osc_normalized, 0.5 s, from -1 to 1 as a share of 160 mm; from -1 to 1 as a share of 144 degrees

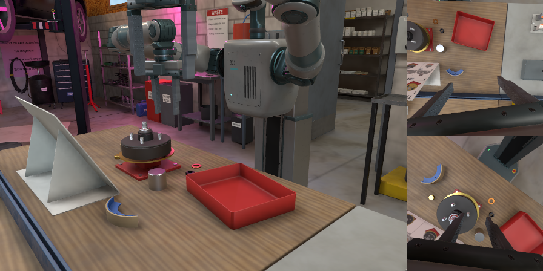R 486 4 208, 0 0 -100, -48 88 0, 62. L 709 380 378, 0 0 -100, -24 97 0, 128. Camera 1043 963 437, -57 -77 -28, -80 60 -2

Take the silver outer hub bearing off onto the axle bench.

[0.328, -0.245, -0.203, 0.000, 0.000, 0.000, 0.04, 0.001, -0.002, 0.000, 0.000, 0.000, 0.000, -1.00]
